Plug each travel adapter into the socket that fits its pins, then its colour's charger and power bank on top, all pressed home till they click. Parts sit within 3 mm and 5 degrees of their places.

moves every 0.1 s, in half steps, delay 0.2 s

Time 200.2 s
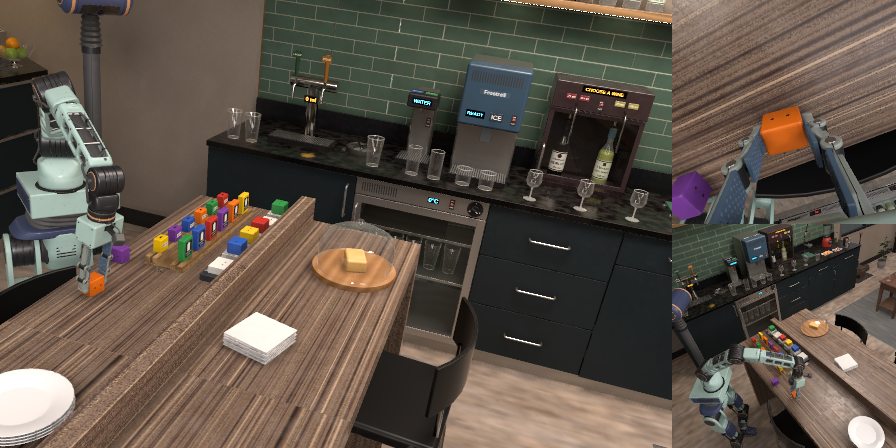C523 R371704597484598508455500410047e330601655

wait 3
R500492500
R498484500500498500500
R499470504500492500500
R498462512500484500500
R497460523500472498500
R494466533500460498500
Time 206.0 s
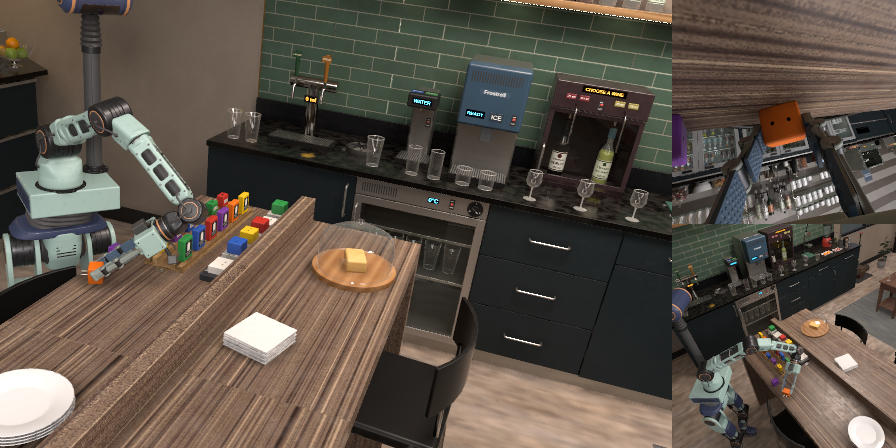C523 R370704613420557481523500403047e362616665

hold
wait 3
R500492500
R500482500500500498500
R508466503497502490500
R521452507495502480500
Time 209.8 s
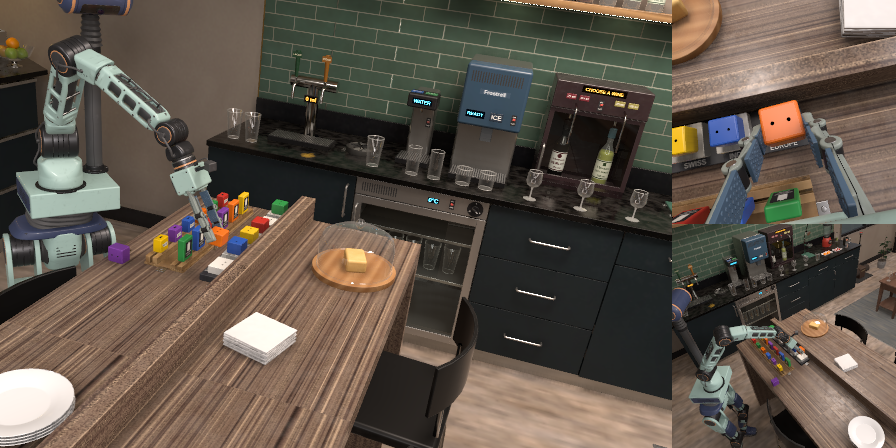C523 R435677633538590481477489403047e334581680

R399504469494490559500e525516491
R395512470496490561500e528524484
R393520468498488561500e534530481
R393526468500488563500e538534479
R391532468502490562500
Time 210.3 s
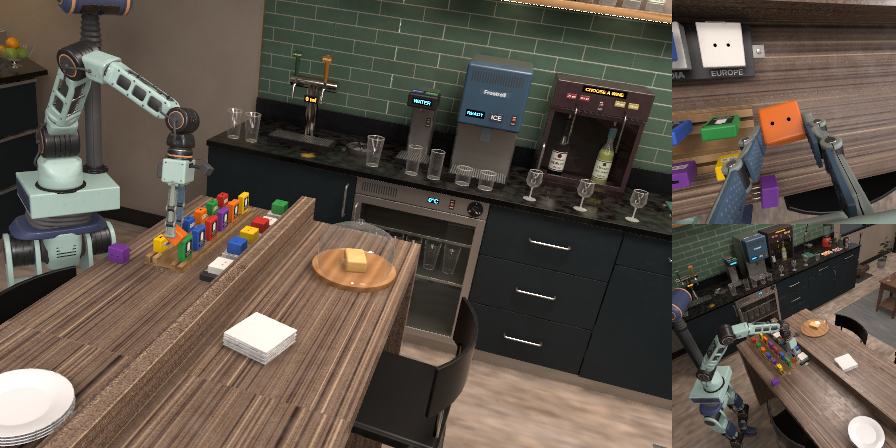C523 R411677625494597477495477403047e339584679

R395536468504490562500
R397542469508490561500
R403548473510492561500
R414554475512494557500
R431556479511496549500
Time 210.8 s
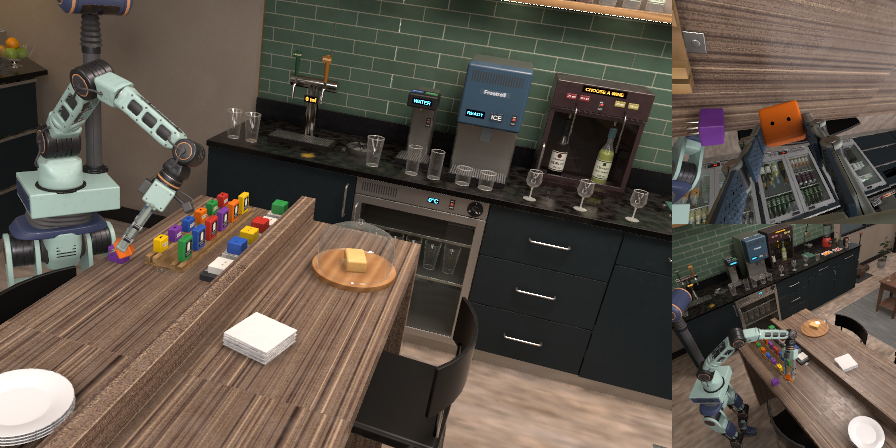C523 R383686617444580478517485403047e349595673

R452548486509496537500
R475534493505498522500
R488516498503498510500
hold
R500500500500500500500
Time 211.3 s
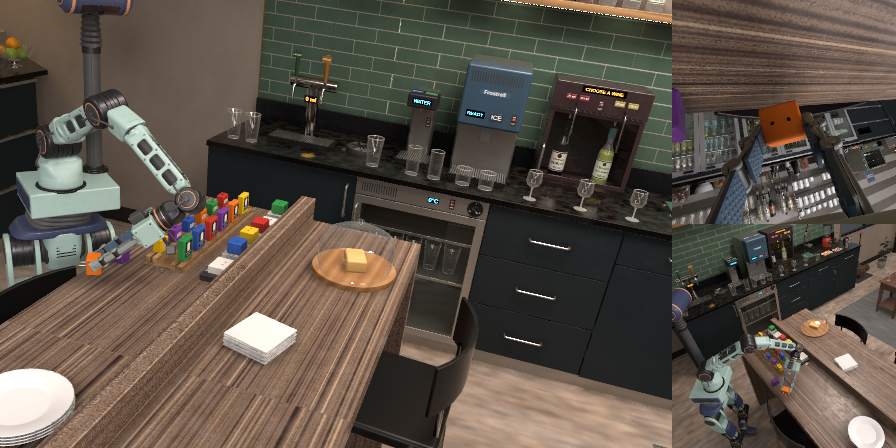C523 R369698613421558482522500403047e359612666

hold
hold
R500506500
R500514502
R502522502
R504526501
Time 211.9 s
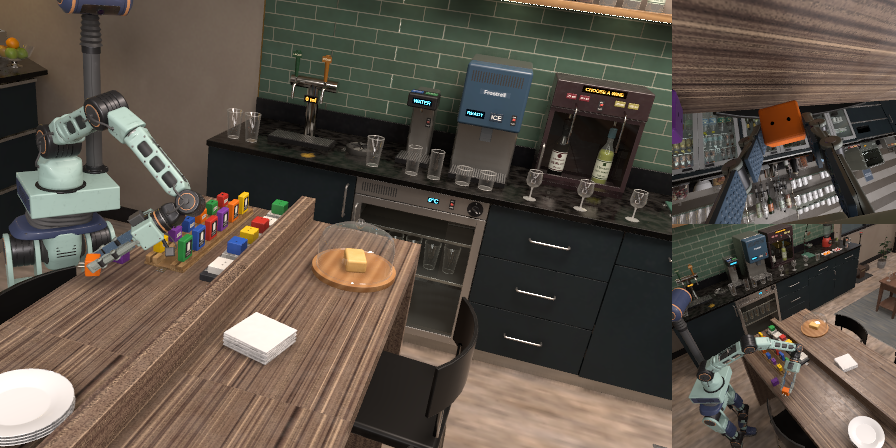C523 R369698613420557481523500403047e360613665

R502522500
R500516500
R500512500
R500510500
R500510500500500498500
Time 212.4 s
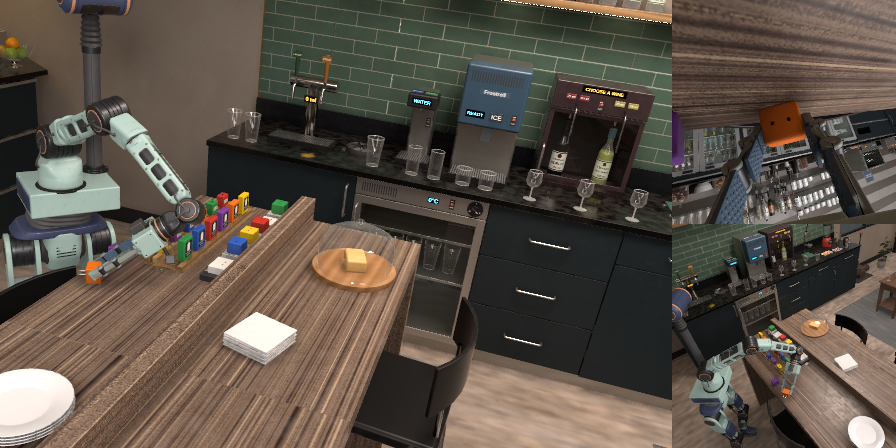C523 R369704613420557481523500403047e361616665

hold
hold
R500512500500500498527
hold
hold
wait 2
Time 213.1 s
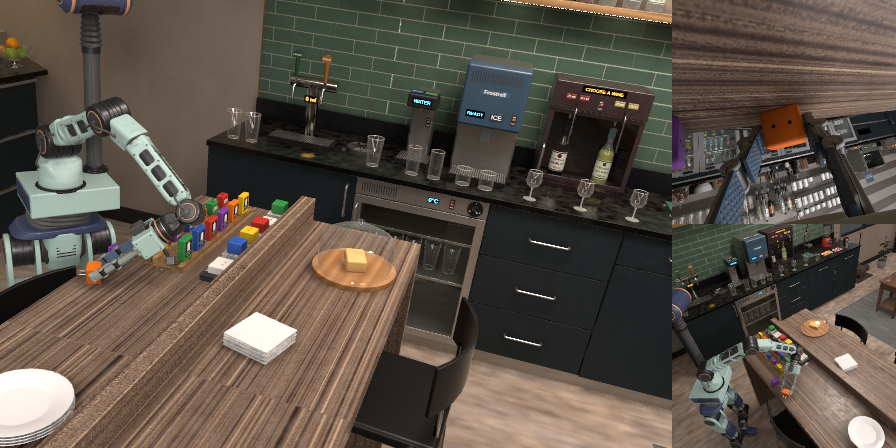C523 R369706613420557481523500403060e361617664

hold
hold
hold
R502494502
R506490501
R506490501
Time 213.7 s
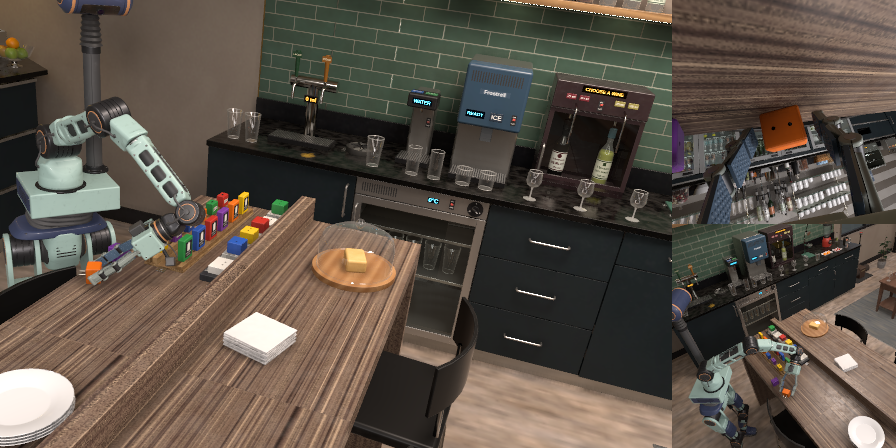C523 R369705613420558481523500403074e361616664

R506494501
R504498501
R502502502500502502500
hold
R500502498500500500460
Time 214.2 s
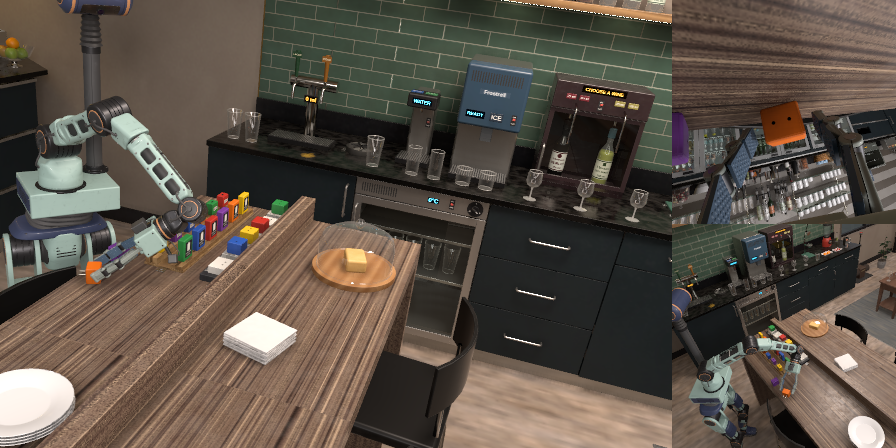C523 R370703613420558481523500403074e362616665

R500500500500500500460
R500500500500500500460
R500502500500500500460
R498500500500500500460
R498500500500500500490
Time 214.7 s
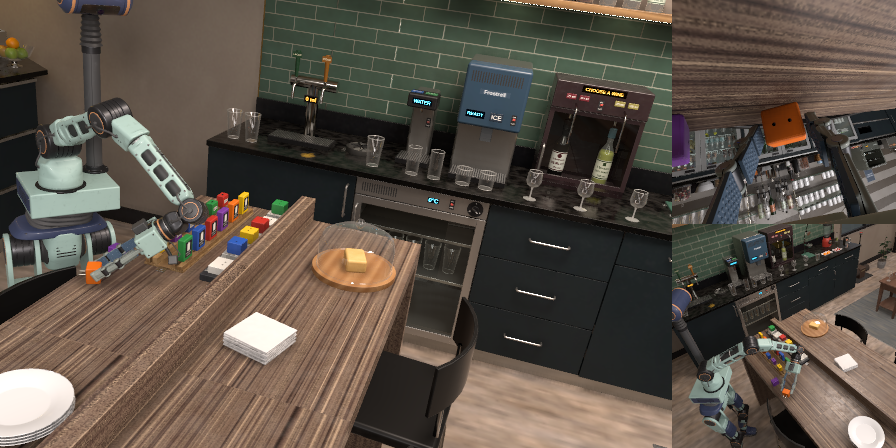C523 R371704613420557482522500402050e362617665

R500500500500500500490
R502500500500500500490
hold
R500500500
hold
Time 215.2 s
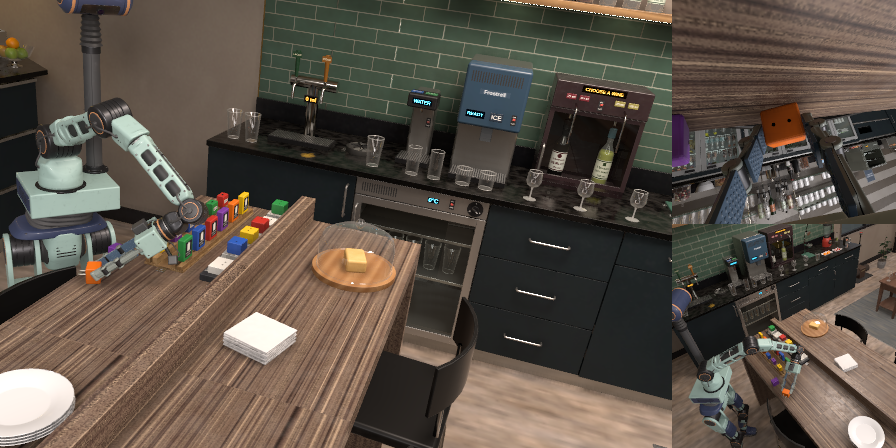C523 R371704613420557482522500402047e362617665

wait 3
R500492500
R500482500500500498500
R508464503497500490500e480468505
R521450507494502483500
R540440513492502469500
R561440518490504457500
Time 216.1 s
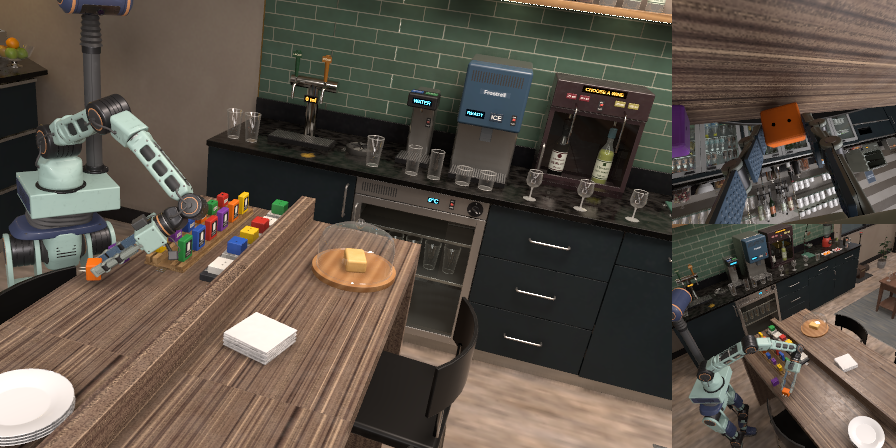C523 R372698614423561481522497402047e359611666

R578444522489506447500
R590454526488508443500
R597462529490510441500
R601468529494510440500
R601472529496510442500
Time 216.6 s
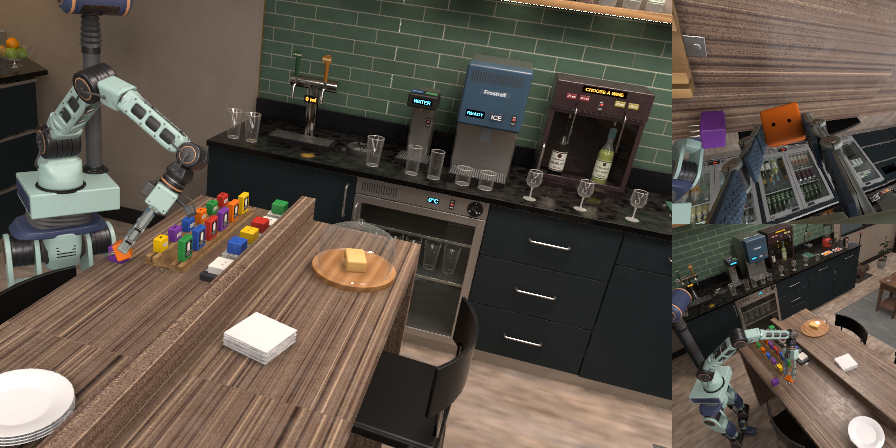C523 R392684619456587477511479403047e348592675

R603478529498510442500
R601484529500510441500
R601488529504512439500e461474507
R598496527506512439500e464482499
R594506526508510440500
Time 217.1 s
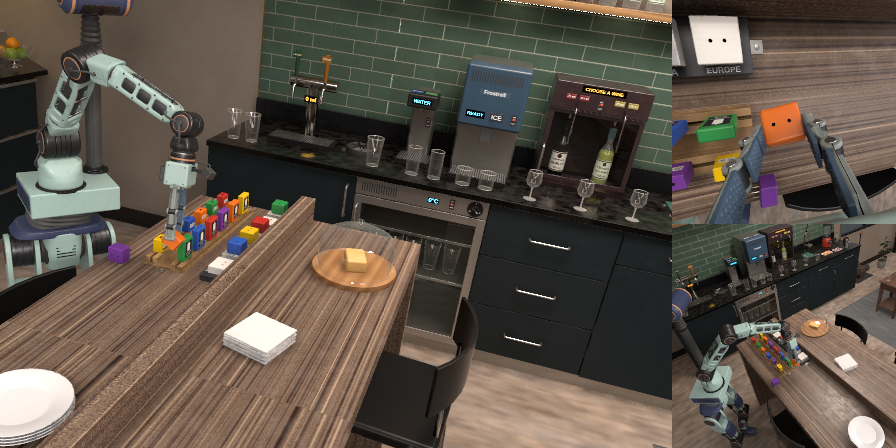C523 R417678627500597476490477403047e340585680

R582520523511508446500
R567528519512508452500
R544530512509506464500
R525526507505504477500
R510520503502502488500
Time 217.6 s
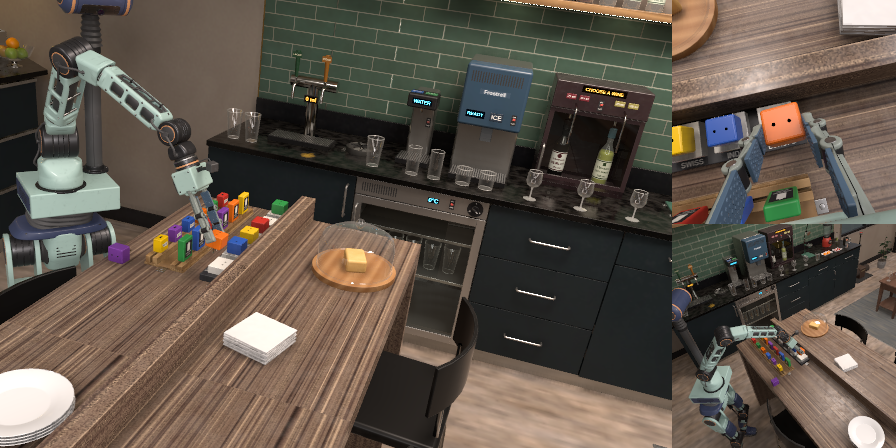C523 R441681634549585482471496404047e333583677

R502514502
R498510500
hold
hold
R500500500
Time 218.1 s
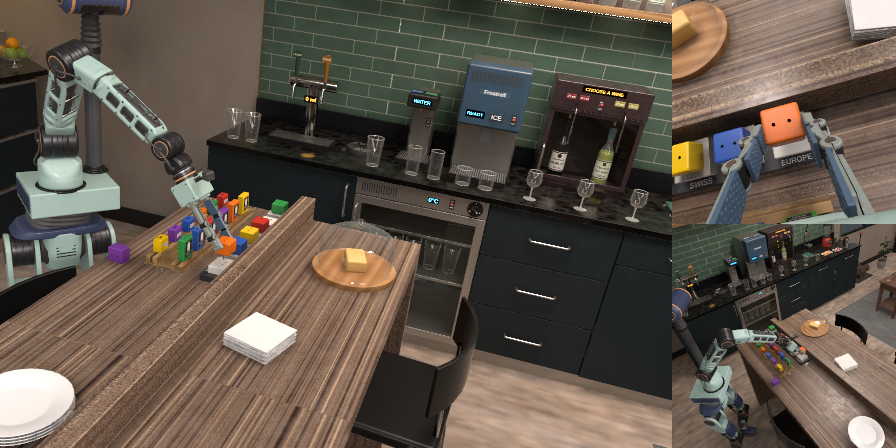C523 R444685635556581483470500405047e333584675

hold
R498506500
R498512498
R498512498
R500510500
R500508500
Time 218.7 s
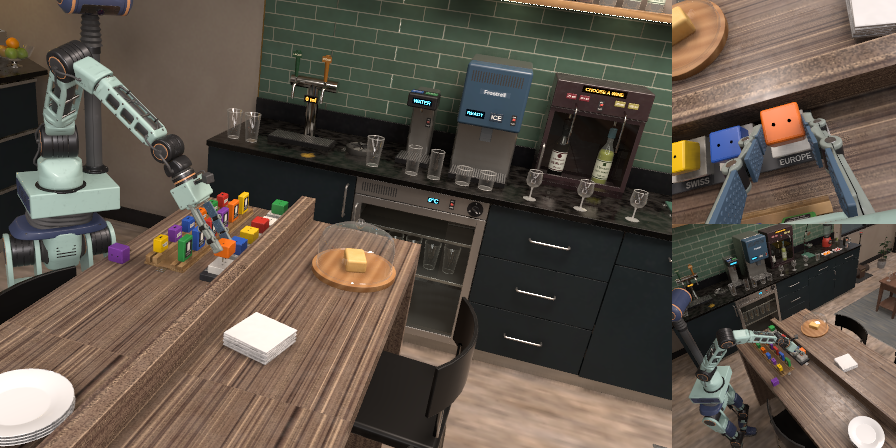C523 R443687634555582483470500405047e334585675

R500508502
R500508502
R500508500
R500508500
R500510498
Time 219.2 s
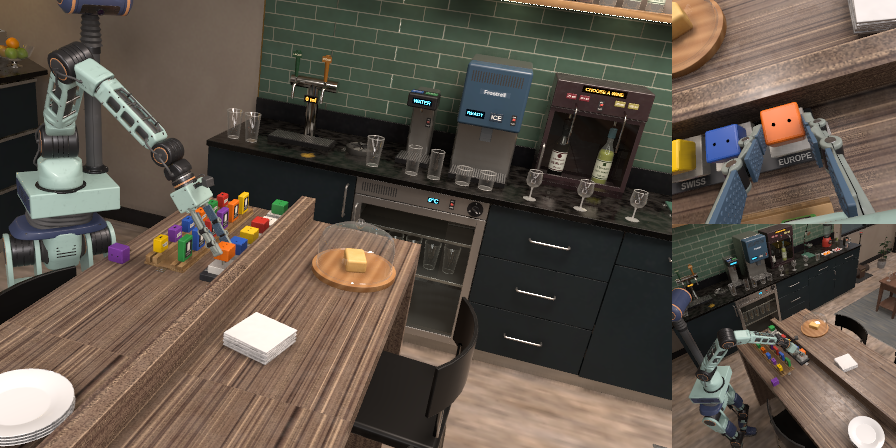C523 R443689635555582483470500405047e335585674

hold
R500502500
hold
hold
R500506500
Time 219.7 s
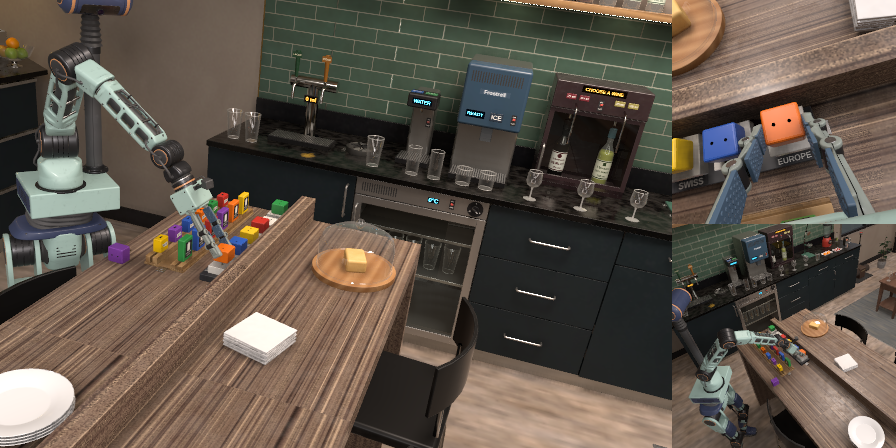C523 R443690635555581483470500405047e335586674

R500514500
R502522498
R502532498500500502500
R502534498501500504500
R502542498
R502546498503500506500
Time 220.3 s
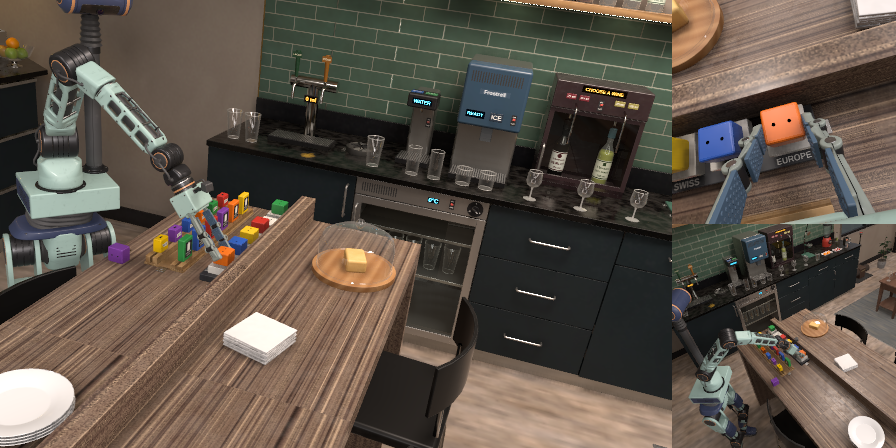C523 R443693635556581482470500405047e337587673

R502548498
hold
hold
R502542498
R502534498
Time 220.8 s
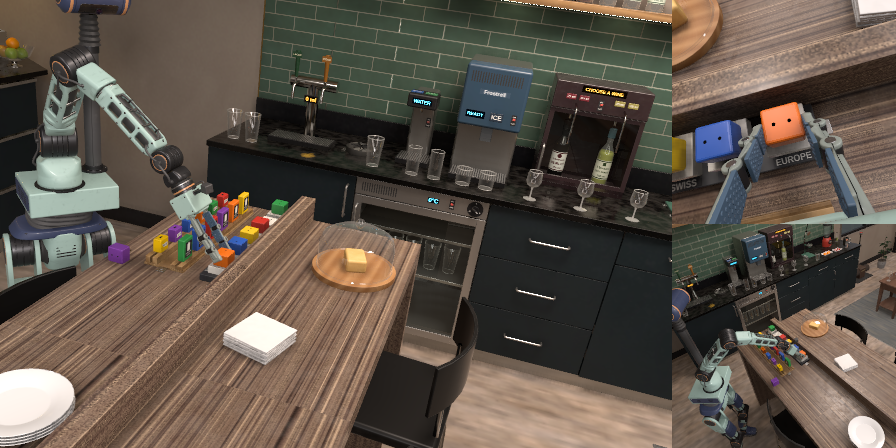C523 R443694635556581482470500405047e337587673

R502520498503500506500
R500508498503500504500
R500500498
R500494500502500502500
R500492500
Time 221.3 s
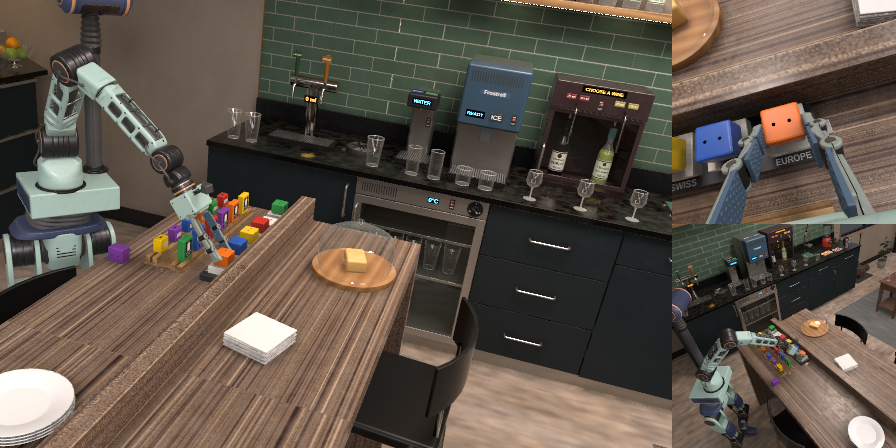C523 R443694635556581482470500404047e336587674

hold
hold
R500492500500500500514
hold
hold
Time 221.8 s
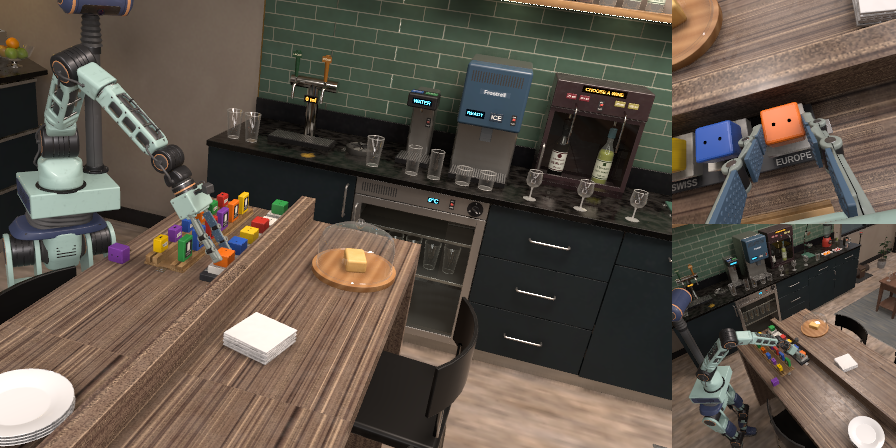C523 R443694635555582483470500405047e336587674

hold
hold
hold
hold
hold
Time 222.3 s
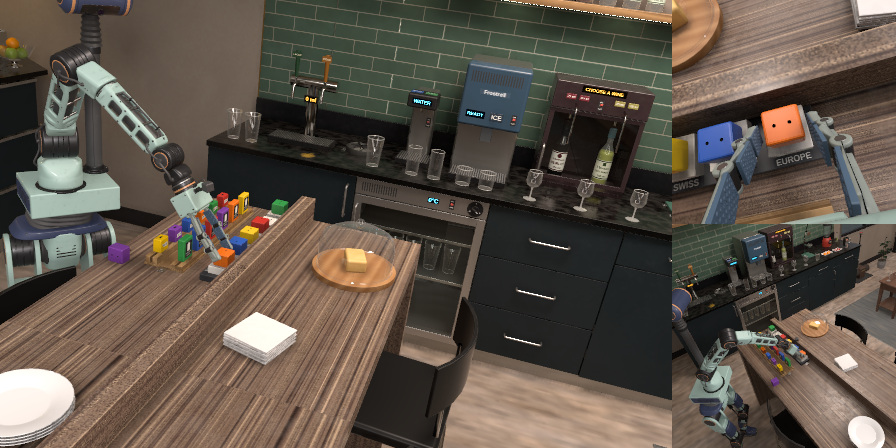C523 R443693635555582483470500405061e336586674

R498492500
R496480501
R490464503504502499500
R484456502510506499513
R474456501522512499500
R464464503532516500500
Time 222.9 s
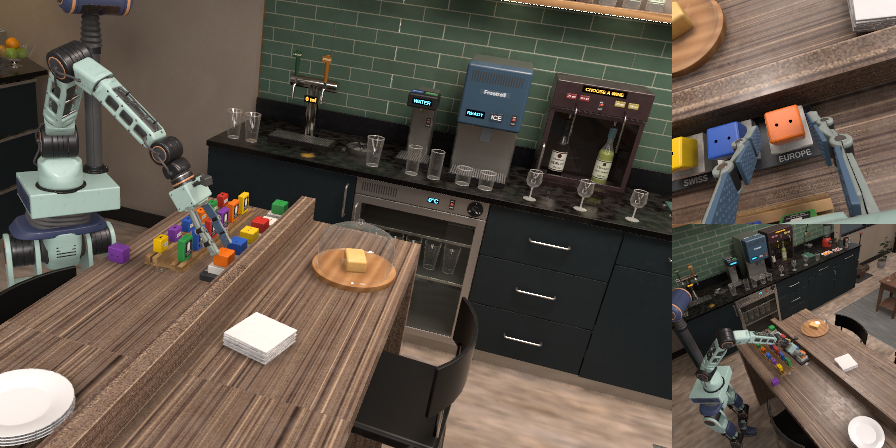C523 R441686635555582484468503405063e332584675

R454476502542522498500
R444486502548526500500
R438494502551526503500
R434498503551528505500
R430502503552528509500
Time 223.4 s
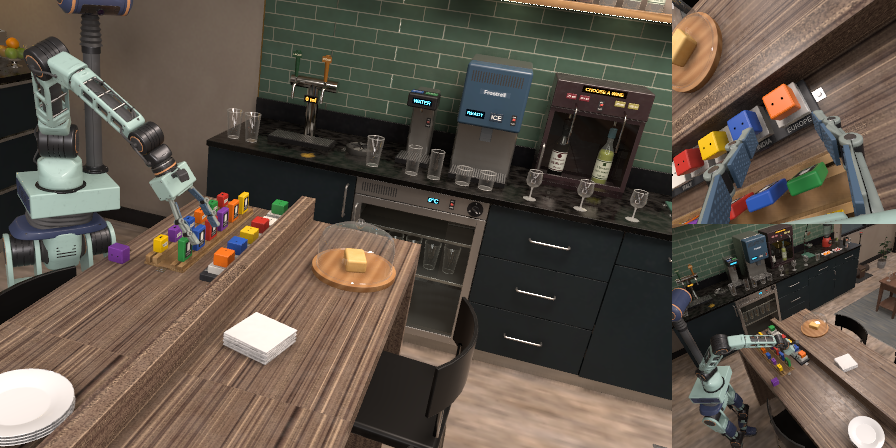C523 R430679636554584502451534419074e321584670

R428502504552528511500e462516475
R430504501550528513500e466516474
R428506502549526516500
R428508504549526520500
R430508501547526522500
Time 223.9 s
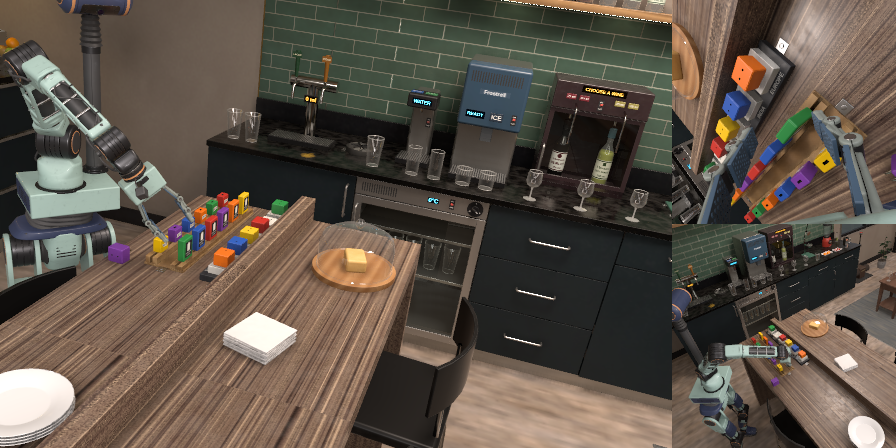C523 R411679636550582528430557458074e310587664

R430508501548524524500
R430510503546524526500
R430514503544522528500
R430516503544522530500
R434518503543520535500
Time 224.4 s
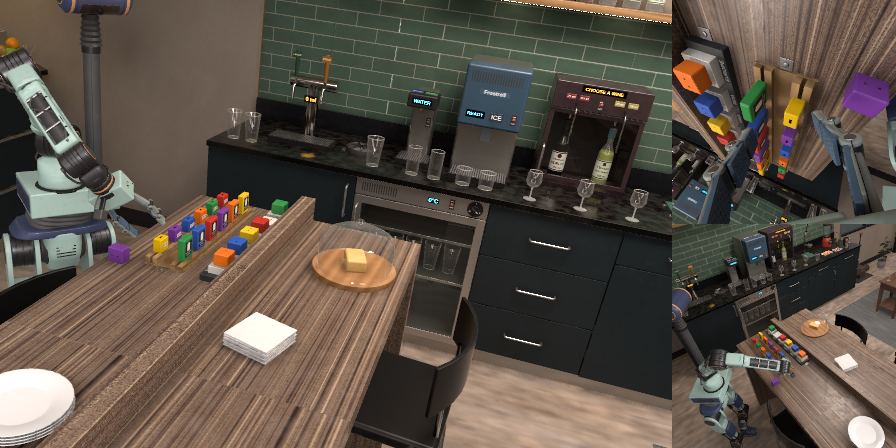C523 R389682637541573554411546506074e306592658

R438520502541518535500
R448524501537516533500
R456528502533514532500
R472524502523510523500
R484516502514506516500
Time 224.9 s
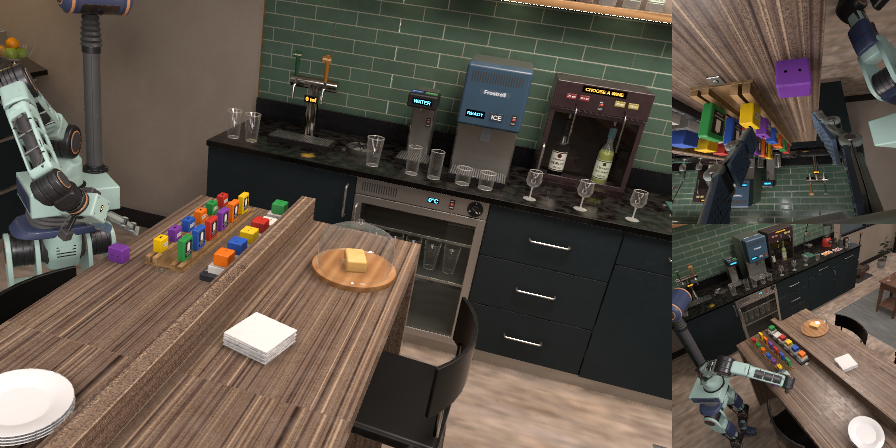C523 R373687638532561573406509533074e307601650

R492508501507502509500
hold
hold
hold
R503510504
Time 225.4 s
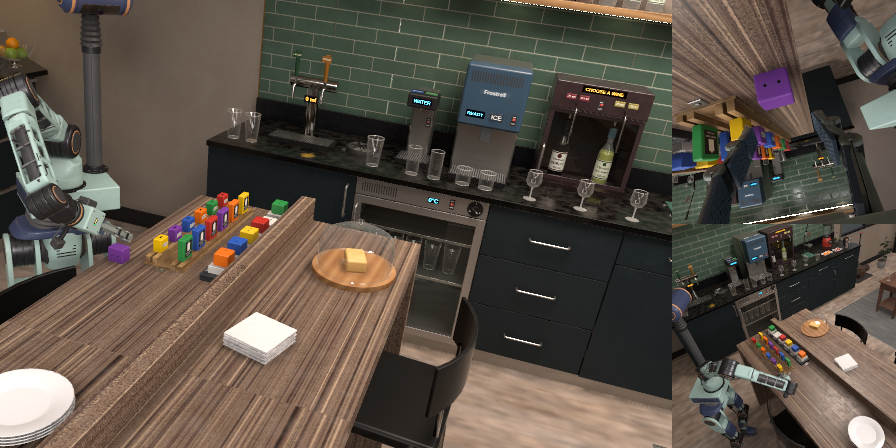C523 R371690638529558576407500536074e308604648

R505522505e495512493
R505536505500500498500
R502544502
R502546500
R502542500
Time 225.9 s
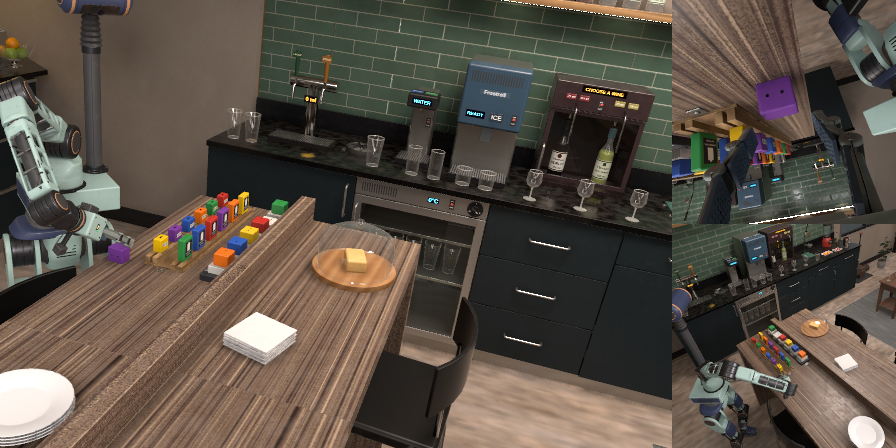C523 R372695639529558576407500536074e308607646

R500530500500500500500
R500518500
R500508500
hold
hold
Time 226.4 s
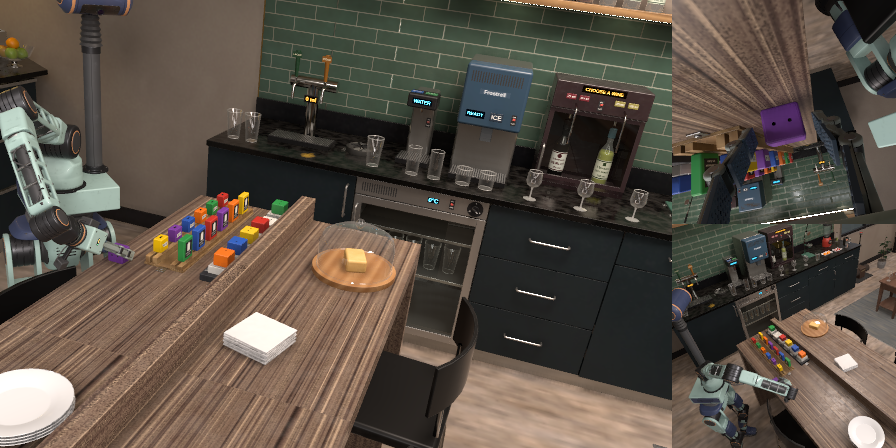C523 R372704639529557576407500536074e309612643

R500500500500500500460
R500500500500500500460
R500500500500500500460
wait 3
R500500500500500500460
R500500500500500500460
R500500500500500500460
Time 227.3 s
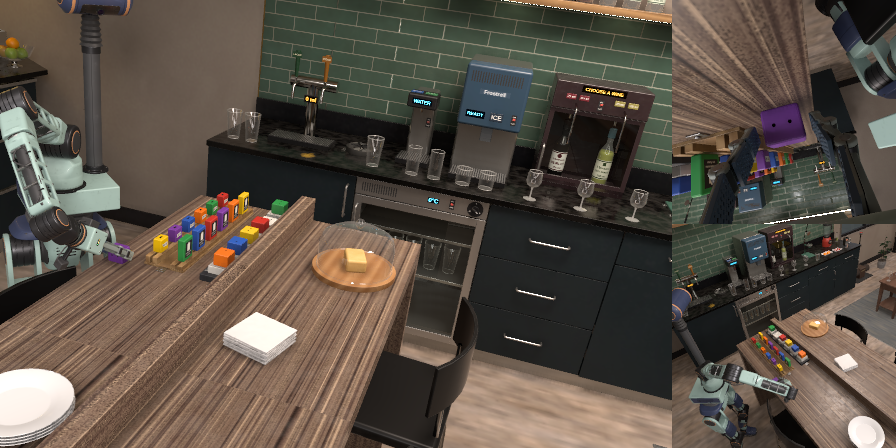C523 R372704639529557576407500536055e309612643

R500500500500500500490
R500500500500500500490
R500500500500500500490
hold
hold
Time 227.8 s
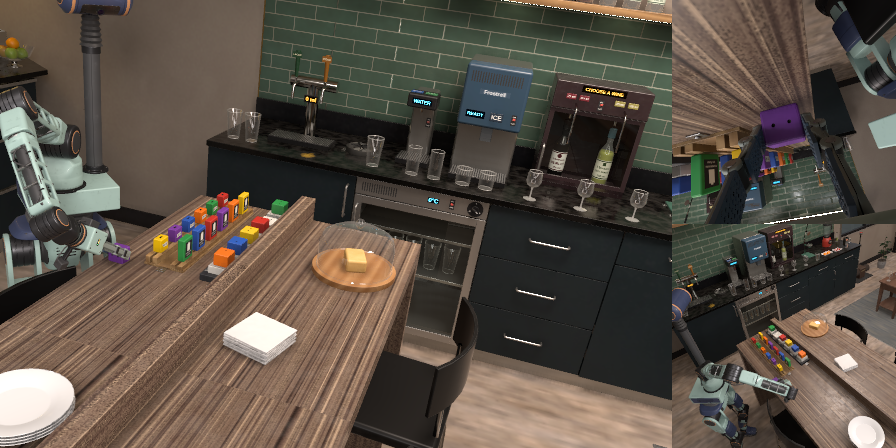C523 R372704639529557576407500536047e309612643

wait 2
R500492500
R502480500
R507460505496498497500
R514444512490494489500
R528430525481490482500
R546422538474488475500
R565428552468484470500
